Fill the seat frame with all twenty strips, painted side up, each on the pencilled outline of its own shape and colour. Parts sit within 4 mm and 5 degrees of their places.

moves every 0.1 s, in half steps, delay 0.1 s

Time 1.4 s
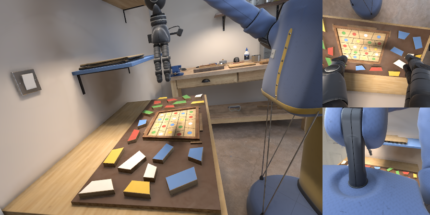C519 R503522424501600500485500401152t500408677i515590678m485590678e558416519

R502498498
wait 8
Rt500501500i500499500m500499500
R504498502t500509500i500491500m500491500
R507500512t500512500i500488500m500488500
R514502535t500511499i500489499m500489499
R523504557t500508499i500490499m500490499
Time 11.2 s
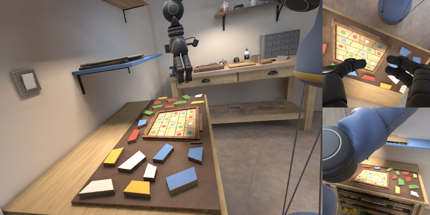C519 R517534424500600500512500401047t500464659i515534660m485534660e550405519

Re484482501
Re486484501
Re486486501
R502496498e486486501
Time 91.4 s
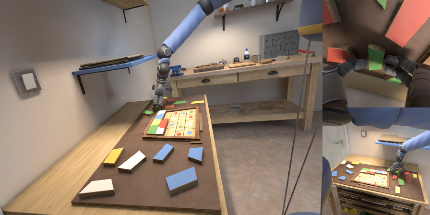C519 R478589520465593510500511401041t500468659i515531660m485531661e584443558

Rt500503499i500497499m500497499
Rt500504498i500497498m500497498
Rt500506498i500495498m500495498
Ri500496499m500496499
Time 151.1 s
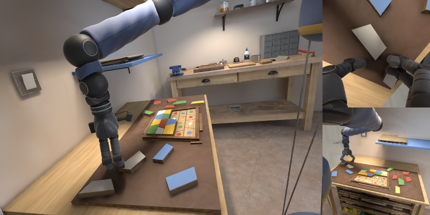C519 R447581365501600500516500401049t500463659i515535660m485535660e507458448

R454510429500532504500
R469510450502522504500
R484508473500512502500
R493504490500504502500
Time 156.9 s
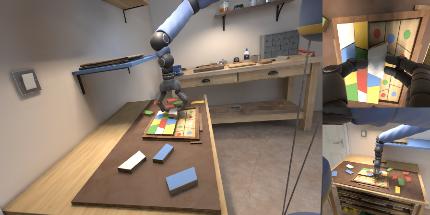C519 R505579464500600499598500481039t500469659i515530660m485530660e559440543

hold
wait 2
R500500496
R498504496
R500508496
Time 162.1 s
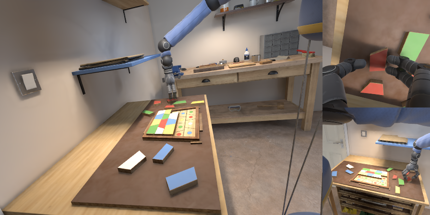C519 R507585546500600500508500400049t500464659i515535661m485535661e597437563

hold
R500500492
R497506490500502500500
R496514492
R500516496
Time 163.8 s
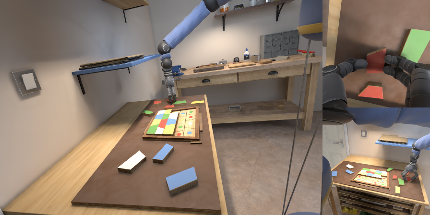C519 R506588545500600500508500400039t500466659i515528660m485528660e595439563

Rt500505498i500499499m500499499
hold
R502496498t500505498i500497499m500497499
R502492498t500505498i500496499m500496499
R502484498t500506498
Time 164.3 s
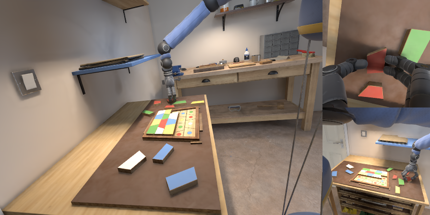C519 R506588545500600500508500400039t500468658i515529660m485529660e595439563

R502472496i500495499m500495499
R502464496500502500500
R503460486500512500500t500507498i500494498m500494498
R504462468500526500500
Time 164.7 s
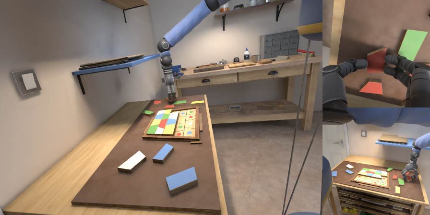C519 R506582545499600500506500400034t500470658i515527660m485527660e598437564

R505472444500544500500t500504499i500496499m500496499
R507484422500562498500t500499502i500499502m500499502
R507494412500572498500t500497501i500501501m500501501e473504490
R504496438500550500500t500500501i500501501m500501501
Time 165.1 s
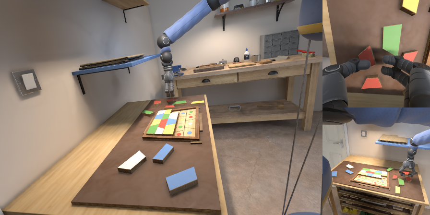C519 R507578532500600500469500405026t500474658i515523659m485523659e596437563

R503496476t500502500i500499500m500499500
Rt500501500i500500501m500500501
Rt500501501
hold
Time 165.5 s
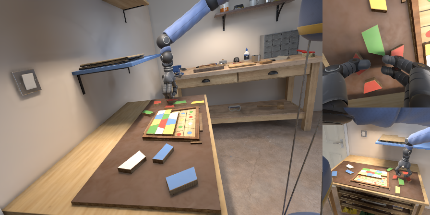C519 R507578527500600500455500411027t500475658i515524660m485523660e595437563

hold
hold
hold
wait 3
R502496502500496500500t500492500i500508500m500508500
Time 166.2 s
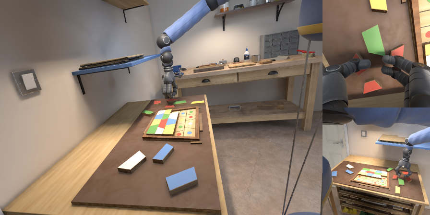C519 R507578527500600500455500410026t500475659i515524660m485524661e595437563

R502496508500492500500t500489500i500511500m500511500
R501496520500478500500
R500498536502464500500
R499504550500450500500
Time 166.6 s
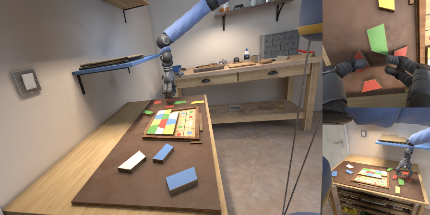C519 R507578533500600500475500403048t500464659i515534661m485534661e596437563

R499510558500444500500t500499501
R499516554500448500500
R497520542502456500500
R498516526502472502500
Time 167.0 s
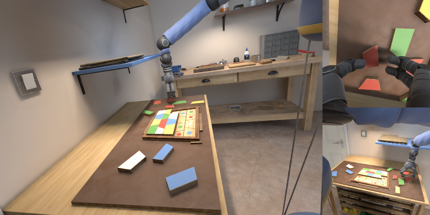C519 R506582543500600500508500400049t500464660i515535661m485535661e596437563

R501510512502486502500
R504504504
R504500500500498500500
hold
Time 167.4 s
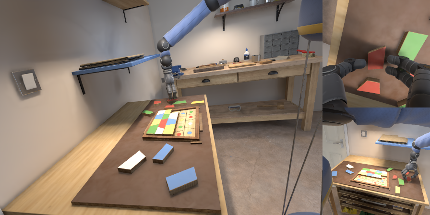C519 R506584545500600500515500401049t500464660i515535661m485535661e596438563

R502496498
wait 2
R502502498
R504508498500502500500
R504512498
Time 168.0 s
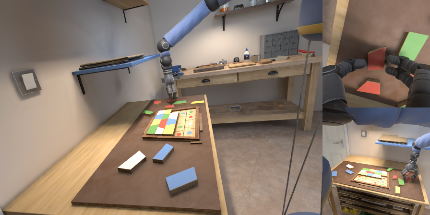C519 R506585545500600500514500401049t500464660i515535661m485535661e596438563

R502514498
hold
R502500498
hold
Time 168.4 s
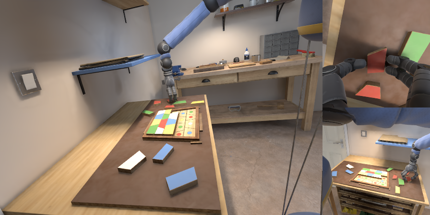C519 R506588545500600500514500401049t500464660i515535661m485535661e595439563

hold
Rt500508499i500492499m500492499
Rt500501500i500499500m500499500
Rt500503498i500498499m500498499
Rt500506500i500495500m500495500
Rt500506500i500495500m500495500
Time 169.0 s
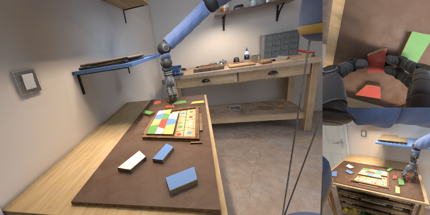C519 R506588545500600500514500401042t500467659i515532660m485532660e595439563

Rt500505500i500495500m500495500
Rt500502498i500499499m500498499
Rt500504497i500497498m500497498
Rt500506496i500495497m500495497
hold
Rt500507497i500494498m500494498
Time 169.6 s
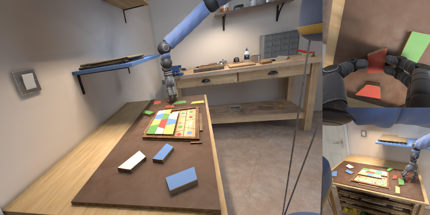C519 R506588545500600500514500401039t500469659i515530660m485530660e595439563

hold
R502490498
R502482498
R502474498
R502466496
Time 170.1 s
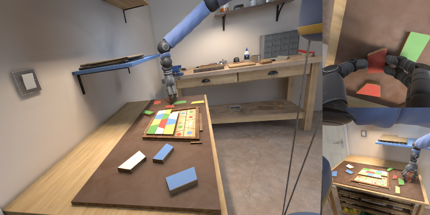C519 R506585545500600500514500401039t500469659i515530660m485530660e596438563

R503462486500510500500
R504462472500522500500e496492500
R505472452500540500500e490494497
R504482428500560500500
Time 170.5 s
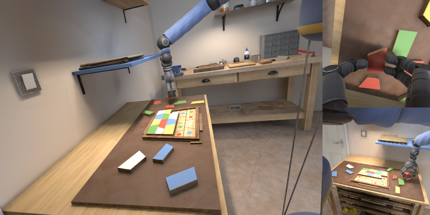C519 R506578539499600500497500400039t500469659i515530660m485530660e598436564

R507492414500572500500
R507496410500576500500
R507498410500578498500
R507496410498578500500
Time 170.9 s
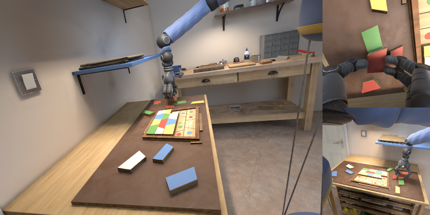C519 R508578521500600501445501417039t500469659i515530660m485530660e593438562

R507496410498578500500e467510486
R509496410498578500500e463508484
R506496408500578500500e459512482
R507498412500576500500e459516480
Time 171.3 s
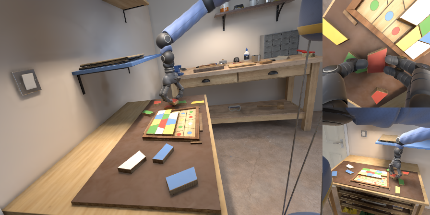C519 R509578502500600501408500461039t500469659i515530660m485530660e586440559

R507498416498570500500e461514480
R506498428498562500500
R506500440498550500500
R505502456498538500500
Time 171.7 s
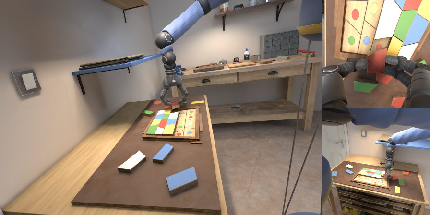C519 R510578487500600500400500506039t500469659i515530660m485530660e578443555

R506502468500526500500
R505500480500516500500
R503500488
R502498494500502500500
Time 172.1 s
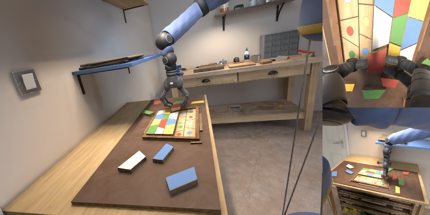C519 R510579482500600500402500520039t500469659i515530660m485530660e576444553

R502498498
hold
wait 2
R498498498
R494500500
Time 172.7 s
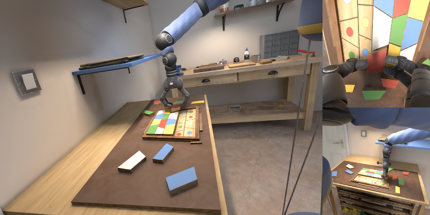C519 R510579482500600500402500520039t500469659i515530660m485530660e575445553

R496500500
R500502498
R502506498
R502510498
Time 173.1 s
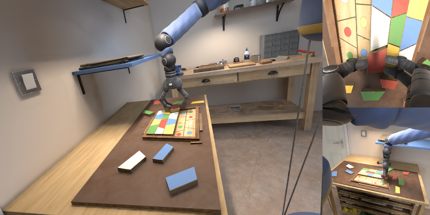C519 R509581482500600500402500520039t500469659i515530660m485530660e575445552

R498510496
R494508494
R494506496
R498508496
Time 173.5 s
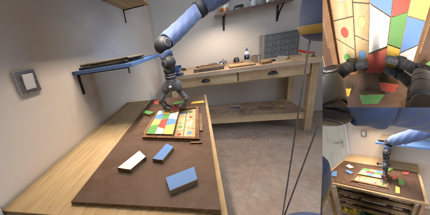C519 R508583482501600500402501520039t500469659i515530660m485530660e573447551

R502508498
R502506498
hold
hold
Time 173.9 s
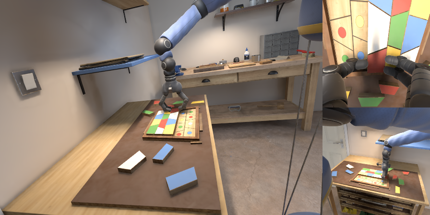C519 R508585481500600500402500520039t500469659i515530660m485530660e573447551

R502500498t500506498i500496499m500496499
Rt500502500i500499500m500499500
Rt500499500i500501500m500501500
Rt500498500i500503500m500503500
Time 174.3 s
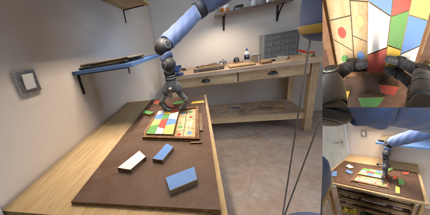C519 R508585481500600500402500520039t500468660i515530660m485530660e573447551

Rt500496499i500504500m500504500
Rt500497500
hold
Ri500503501m500503501
R502496498
